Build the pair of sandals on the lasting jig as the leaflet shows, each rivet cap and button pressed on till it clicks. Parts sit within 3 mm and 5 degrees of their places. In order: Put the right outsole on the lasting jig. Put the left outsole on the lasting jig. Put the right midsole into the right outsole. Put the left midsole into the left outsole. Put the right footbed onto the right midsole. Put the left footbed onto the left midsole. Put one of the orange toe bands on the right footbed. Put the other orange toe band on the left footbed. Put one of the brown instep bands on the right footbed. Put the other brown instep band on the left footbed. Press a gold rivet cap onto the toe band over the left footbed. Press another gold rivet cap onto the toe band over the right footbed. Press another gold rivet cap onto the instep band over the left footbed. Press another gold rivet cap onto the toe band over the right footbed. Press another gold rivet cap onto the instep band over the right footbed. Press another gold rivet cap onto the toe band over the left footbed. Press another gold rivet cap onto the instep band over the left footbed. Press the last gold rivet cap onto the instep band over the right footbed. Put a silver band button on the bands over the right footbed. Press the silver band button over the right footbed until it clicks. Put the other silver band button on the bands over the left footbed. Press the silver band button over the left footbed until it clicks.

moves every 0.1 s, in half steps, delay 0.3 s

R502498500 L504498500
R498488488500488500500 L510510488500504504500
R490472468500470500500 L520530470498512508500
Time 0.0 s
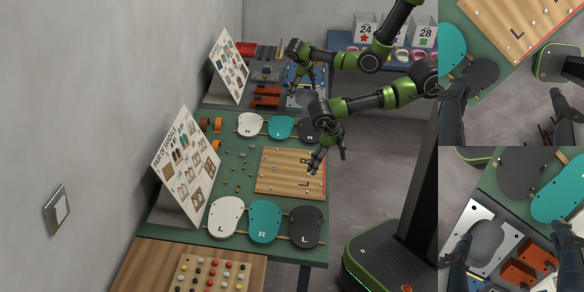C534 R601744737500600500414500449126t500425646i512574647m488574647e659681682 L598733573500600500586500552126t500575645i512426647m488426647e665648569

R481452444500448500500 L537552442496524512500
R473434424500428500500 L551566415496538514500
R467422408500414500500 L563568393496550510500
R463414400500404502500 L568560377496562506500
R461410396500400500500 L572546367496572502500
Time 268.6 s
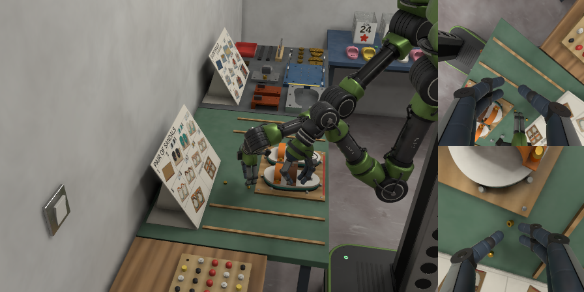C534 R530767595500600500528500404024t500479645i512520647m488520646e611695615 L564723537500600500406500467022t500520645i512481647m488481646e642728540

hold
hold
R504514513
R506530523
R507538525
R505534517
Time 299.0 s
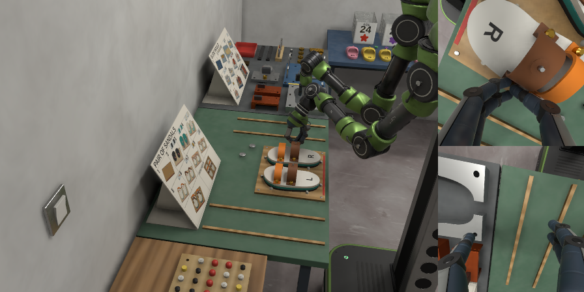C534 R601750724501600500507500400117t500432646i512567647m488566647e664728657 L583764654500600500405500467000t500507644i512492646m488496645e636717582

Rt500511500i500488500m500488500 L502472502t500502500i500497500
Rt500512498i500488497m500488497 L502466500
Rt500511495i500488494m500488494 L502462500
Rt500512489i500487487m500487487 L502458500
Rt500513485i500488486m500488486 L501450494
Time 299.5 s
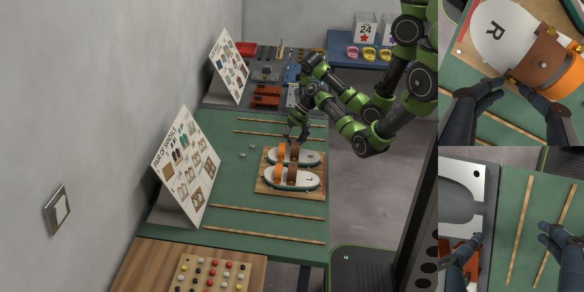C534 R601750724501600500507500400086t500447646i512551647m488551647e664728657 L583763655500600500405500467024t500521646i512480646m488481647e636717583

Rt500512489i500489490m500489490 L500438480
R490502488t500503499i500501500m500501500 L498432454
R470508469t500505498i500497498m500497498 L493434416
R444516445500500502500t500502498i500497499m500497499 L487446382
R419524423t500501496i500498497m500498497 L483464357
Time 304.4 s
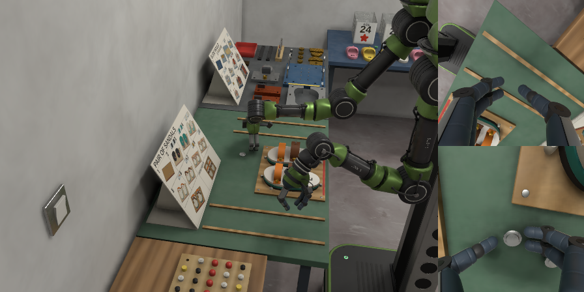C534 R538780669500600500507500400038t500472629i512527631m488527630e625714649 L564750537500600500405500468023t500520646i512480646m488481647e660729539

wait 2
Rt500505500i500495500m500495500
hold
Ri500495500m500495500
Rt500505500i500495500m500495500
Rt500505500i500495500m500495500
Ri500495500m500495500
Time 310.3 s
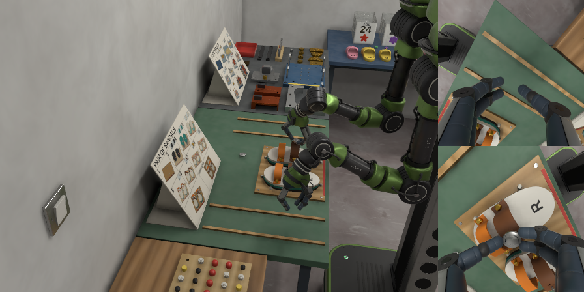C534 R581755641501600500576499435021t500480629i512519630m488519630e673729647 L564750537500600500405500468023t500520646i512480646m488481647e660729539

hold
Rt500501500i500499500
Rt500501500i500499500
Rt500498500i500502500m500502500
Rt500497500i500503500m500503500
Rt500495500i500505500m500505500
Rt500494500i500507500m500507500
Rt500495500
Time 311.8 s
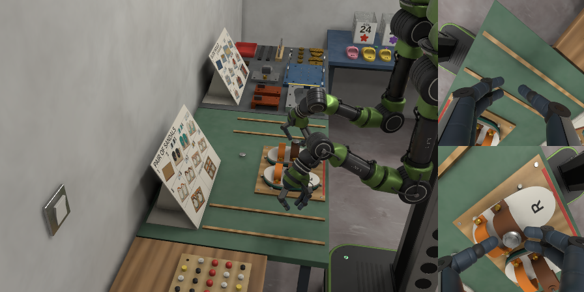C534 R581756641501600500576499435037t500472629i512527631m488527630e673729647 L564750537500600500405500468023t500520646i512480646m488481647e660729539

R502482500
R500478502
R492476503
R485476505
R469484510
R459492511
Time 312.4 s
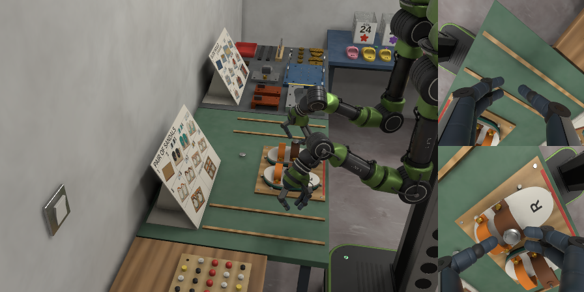C534 R581753641501600500576499435037t500472629i512527631m488527630e672729647 L564750537500600500405500468023t500520646i512480646m488481647e660729539

R465502510
R479508506
R492512503
R500512502
R502510502
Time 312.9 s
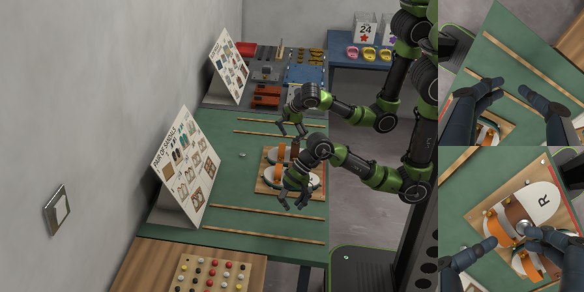C534 R574752643501600500576499435037t500472629i512527631m488527630e666729646 L564750537500600500405500468023t500520646i512480646m488481647e660729539

R502510500
R502510500
R502512500
Ri500501502
hold
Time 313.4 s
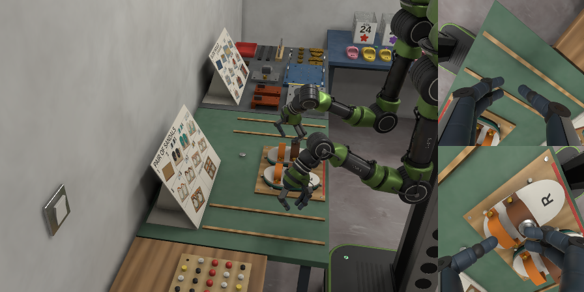C534 R574753643501600500576499435037t500472629i512526629m488527630e666729646 L564750537500600500405500468023t500520646i512480646m488481647e660729539

R500508502i500502503
Ri500502504
hold
Ri500502505
Ri500503505
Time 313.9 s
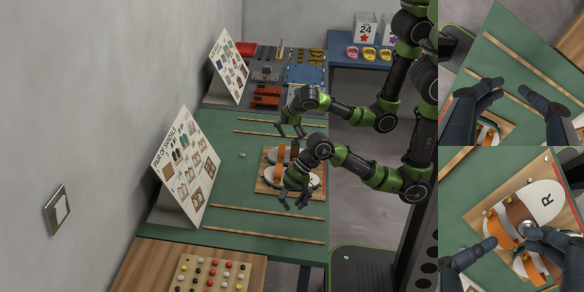C534 R574754643501600500576499435037t500472629i512526628m488527630e666729646 L564750537500600500405500468023t500520646i512480646m488481647e660729539

hold
Ri500503505
Ri500503505
R502506500i500503506
R498486500
R486466502
R451470509
R415488515i500500499
R382520521i500498496
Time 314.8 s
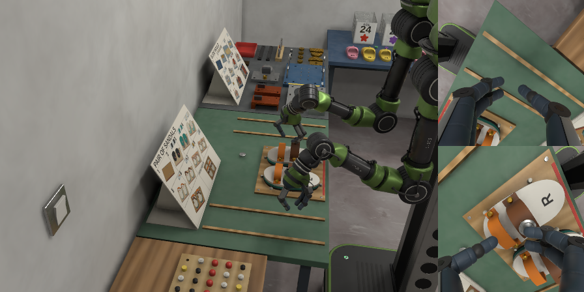C534 R574753643501600500576499435038t500472629i512527633m488527630e664729646 L564750537500600500405500468023t500520646i512480646m488481647e659729539

R364546524500502502500
R356568526
R358580525501500504500
R372582523
R390578520
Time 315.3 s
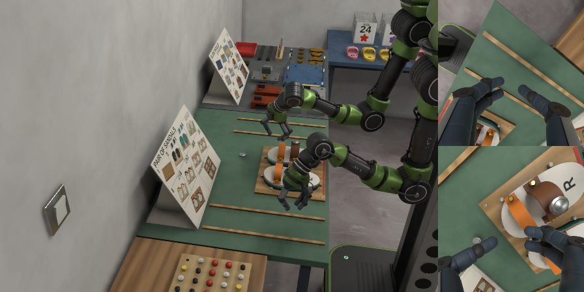C534 R557753646501600500576499435038t500472629i512527632m488527630e651726645 L564750537500600500405500468023t500520646i512480646m488481647e660729539

R413564515501500504500
R435550512
R461530507
R480516504
hold
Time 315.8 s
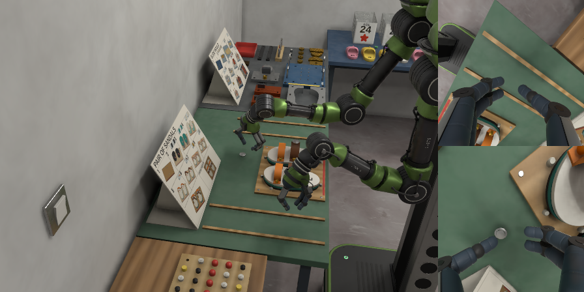C534 R532769651501600500576499434038t500472629i512527631m488527630e631718645 L564750537500600500405500468023t500520646i512480646m488481647e660729539

hold
hold
hold
hold
R500516502
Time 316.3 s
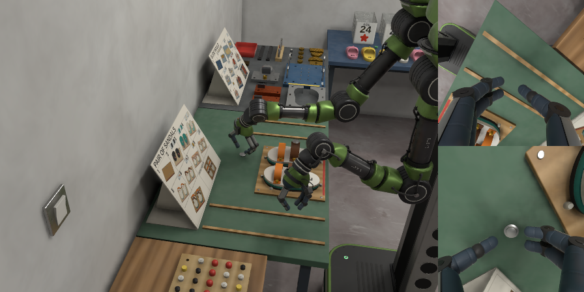C534 R527773652500600500575501434038t500472629i512527631m488527630e627715645 L564750537500600500405500468023t500520646i512480646m488481647e660729539

R498530500
R498538500
R500536500
R502526500
hold
hold
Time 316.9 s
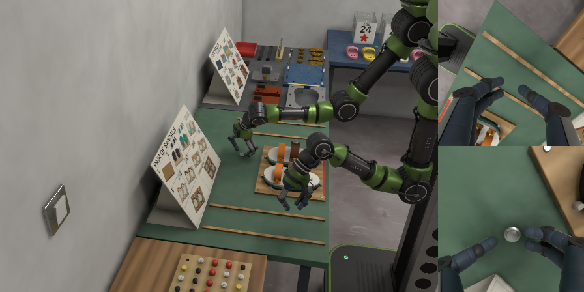C534 R526777652500600500575501434038t500472629i512527631m488527630e626715645 L564750537500600500405500468023t500520646i512480646m488481647e660729539

R502500502
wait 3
Rt500504500i500496500m500496500
R502498500t500505500i500495500m500495500
Ri500495500
Rt500505500i500495500m500495500
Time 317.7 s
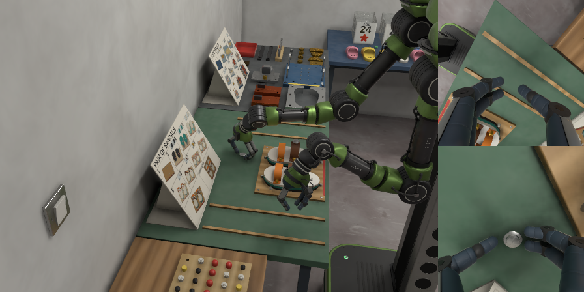C534 R526780652499600500575501434038t500472629i512527631m488527630e626714645 L564750537500600500405500468023t500520646i512480646m488481647e660729539

Rt500505500i500495500m500495500
Rt500505500i500495500
Rt500505500i500495500m500495500
Rt500499500i500500499m500495500
R502500500t500501499i500498499m500499500
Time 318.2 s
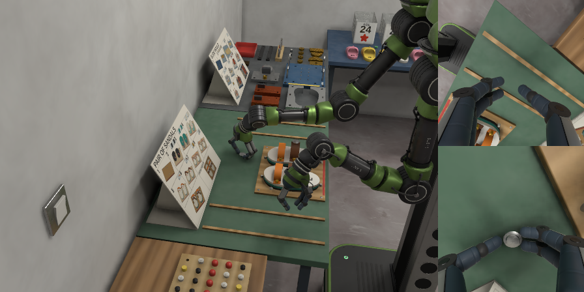C534 R526780652499600500575501434024t500479629i512521631m488520630e626714645 L564750537500600500405500468023t500520646i512480646m488481647e660729539

hold
Rt500503499m500501500
R502502502m500500499
hold
R502502502
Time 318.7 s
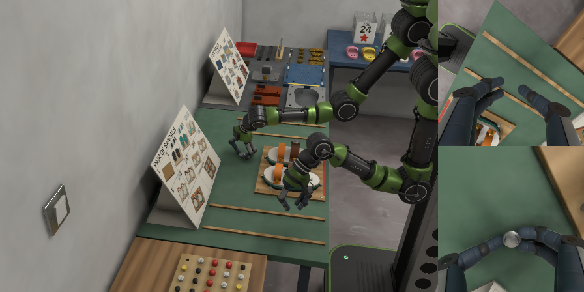C534 R526780652499600500575501434021t500480629i512519631m488518631e626714645 L564750537500600500405500468023t500520646i512480646m488481647e660729539

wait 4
R502488500
R504476499
R511458492
R519446482
R538434461
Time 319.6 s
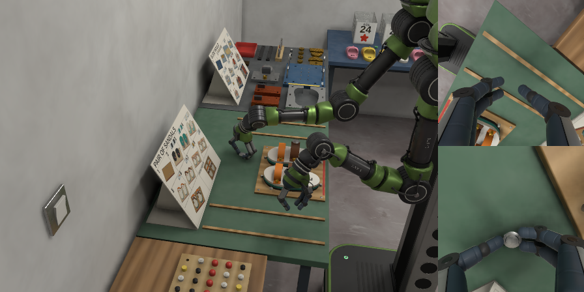C534 R526780652499600500575501434021t500481629i512519631m488519630e626714645 L564750537500600500405500468023t500520646i512480646m488481647e660729539

R557428441
R577424421500500498500
R589424407
R598426399
R601428395
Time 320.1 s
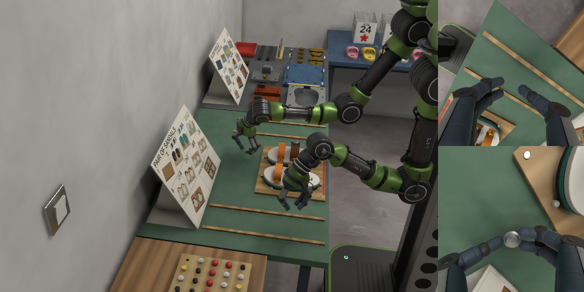C534 R531770647499600500575501434021t500481629i512519631m488519630e631717643 L564750537500600500405500468023t500520646i512480646m488481647e660729539

R605430394
R605432392
R605436392
R603442394
R596456402
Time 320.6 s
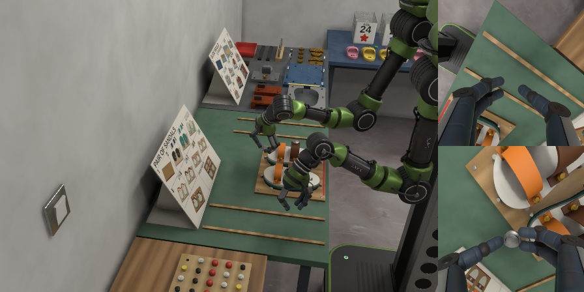C534 R549755627499600501576501434021t500481629i512519631m488519630e643722638 L564750537500600500405500468023t500520646i512480646m488481647e660729539

R586474414
R562500436
R538522463
R519524482498500498500
hold
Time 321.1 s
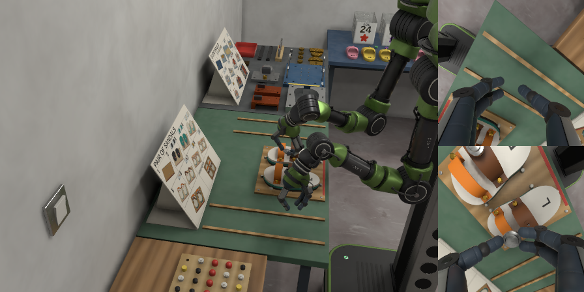C534 R569745605499600500576501434021t500481629i512519631m488519630e651725632 L564750537500600500405500468023t500520646i512480646m488481647e660729539

hold
hold
R502500502
hold
hold
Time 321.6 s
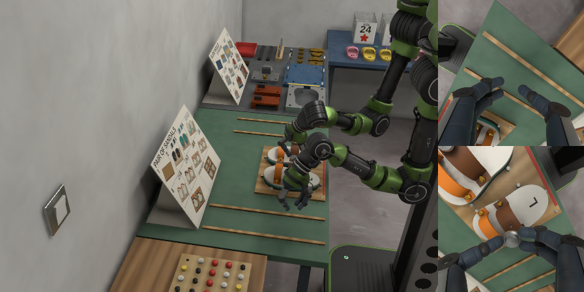C534 R572748601500600500576500434021t500481629i512519631m488519630e653725633 L564750537500600500405500468023t500520646i512480646m488481647e660729539

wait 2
R502502502
R503508504
R503510506
R503512506
R503512506
R503514506
R503514506
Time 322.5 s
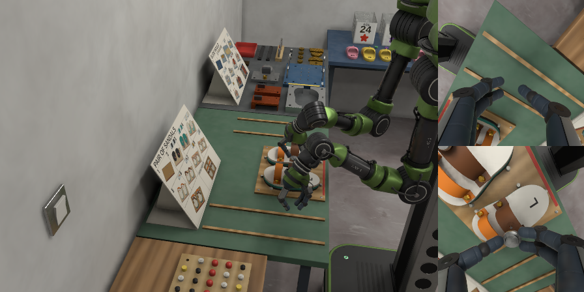C534 R572749601500600500576500434021t500481629i512519631m488519630e654725633 L564750537500600500405500468023t500520646i512480646m488481647e660729539

R503512504
R503512504
R502512502
R502514502
R502514500
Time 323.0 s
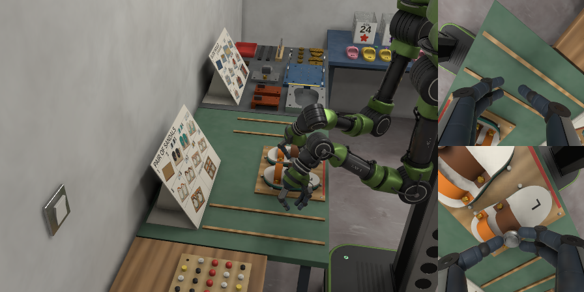C534 R573752602500600500576500434021t500481629i512519631m488519630e655726634 L564750537500600500405500468023t500520646i512480646m488481647e660729539

R502514500
R502512500
R502508502
R502504502
hold
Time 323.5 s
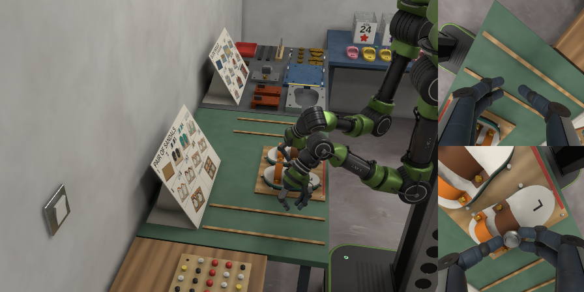C534 R573755602500600500576500434021t500481629i512519631m488519630e655726634 L564750537500600500405500468023t500520646i512480646m488481647e660729539

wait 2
Rt500501499i500499500
hold
Rt500499500i500501500m500501500
Rt500498500i500502500m500502500
Rt500496500i500504500m500504500
Rt500495500i500505500m500505500
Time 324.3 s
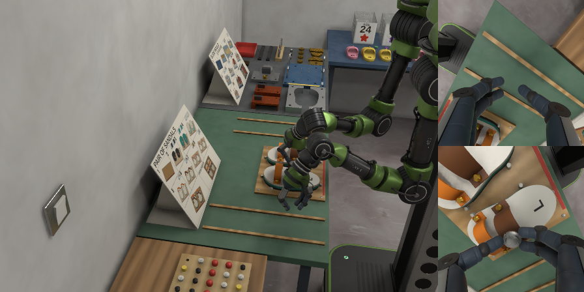C534 R573756602500600500576500434022t500480629i512520631m488519630e656726635 L564750537500600500405500468023t500520646i512480646m488481647e660729539

Rt500493500i500506499m500506500
hold
Ri500503500
hold
Rm500501500
hold
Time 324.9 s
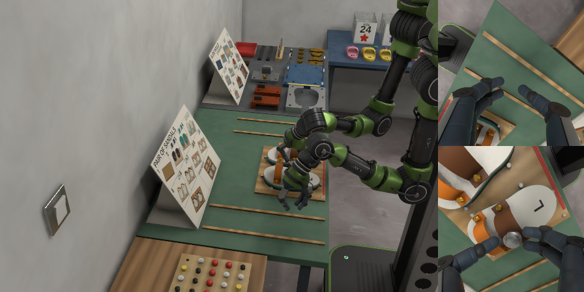C534 R573756602500600500576500434036t500472629i512526630m488526630e656726635 L564750537500600500405500468023t500520646i512480646m488481647e660729539

hold
R502494502
R502488502
R502482502
R500478500
R494476503
R485476505
R469484510
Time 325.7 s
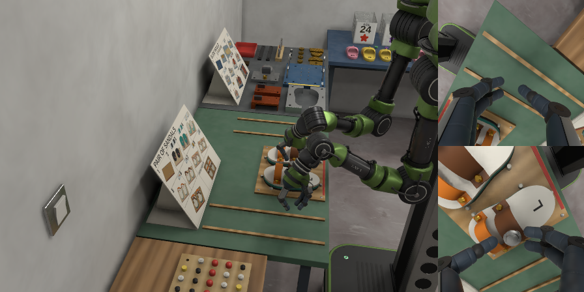C534 R573754602500600500576500434038t500472629i512527631m488527630e656726634 L564750537500600500405500468023t500520646i512480646m488481647e660729539

R459492511
R467502510
R481508505
R494512503
R500512502
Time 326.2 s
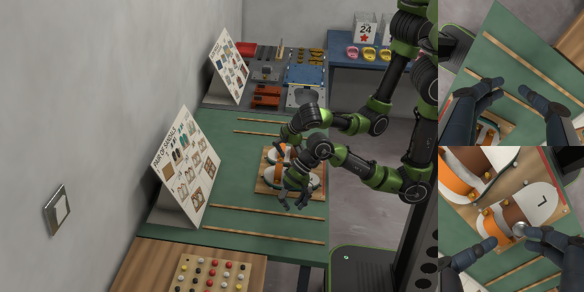C534 R568751604500600500576500434038t500472629i512527631m488527630e652725633 L564750537500600500405500468023t500520646i512480646m488481647e660729539

R502510502
R502510502
R502512502
R500514502
hold
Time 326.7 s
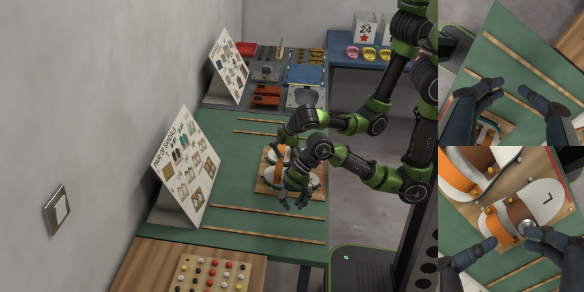C534 R566753604500600499576500434037t500472629i512526630m488527630e651724633 L564750537500600500405500468023t500520646i512480646m488481647e660729539

hold
Ri500502503
Ri500502504
hold
Ri500502505
hold
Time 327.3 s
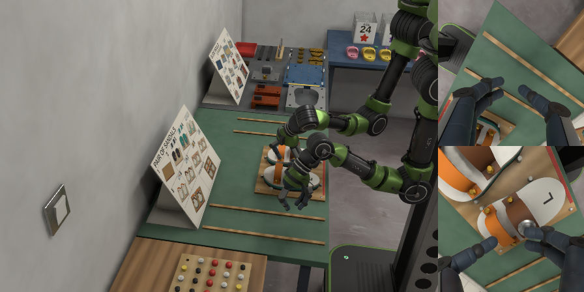C534 R566754604501600499576499435037t500472629i512526628m488527630e650724633 L564750537500600500405500468023t500520646i512480646m488481647e660729539

Ri500502505
Ri500503506
hold
R503506504i500503506
R503486506
R504464511
R508446535i500503504
R514432565i500500499
R522434600i500498497
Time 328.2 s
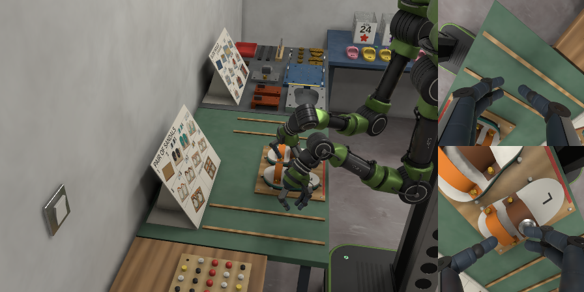C534 R566753604501600499576499435038t500472629i512527633m488527630e650724633 L564750537500600500405500468023t500520646i512480646m488481647e660729539

R526440625502500502500i500498496
R529448641
R528454643
R526460636
R523466620
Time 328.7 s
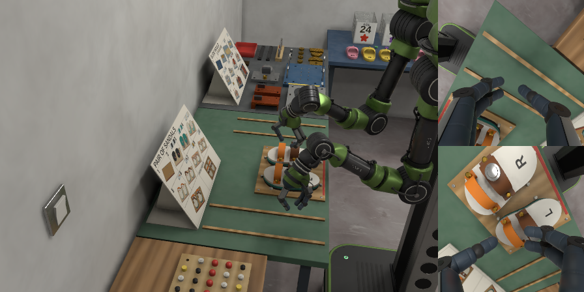C534 R569741620500600500576500434038t500472629i512527631m488527630e652725637 L564750537500600500405500468023t500520646i512480646m488481647e660729539

R519472596
R517478572
R510486543
R506492521
hold
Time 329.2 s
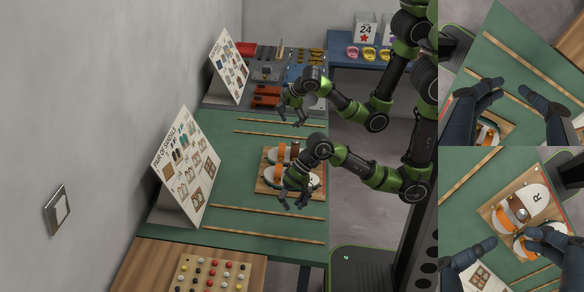C534 R574734644500600500576500434038t500472629i512527631m488527630e657727644 L564750537500600500405500468023t500520646i512480646m488481647e660729539

R503498504
hold
hold
hold
hold
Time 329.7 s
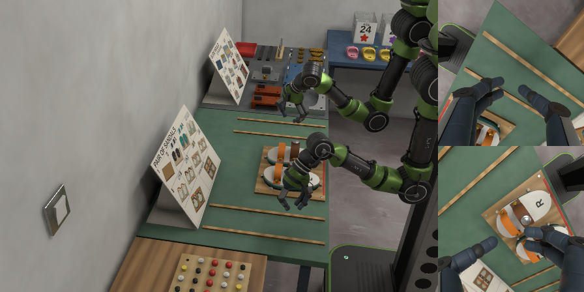C534 R575732648500600500576500434038t500472629i512527631m488527630e657727645 L564750537500600500405500468023t500520646i512480646m488481647e660729539

hold
hold
hold
hold
hold
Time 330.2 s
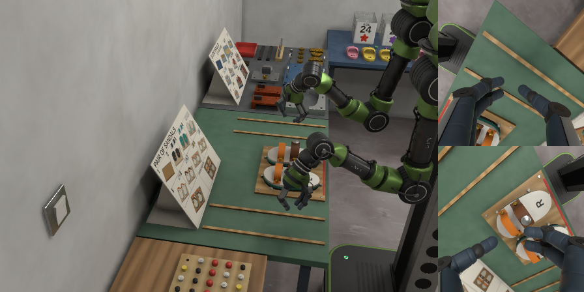C534 R575732649500600500576501434038t500472629i512527631m488527630e657727645 L564750537500600500405500468023t500520646i512480646m488481647e660729539

done
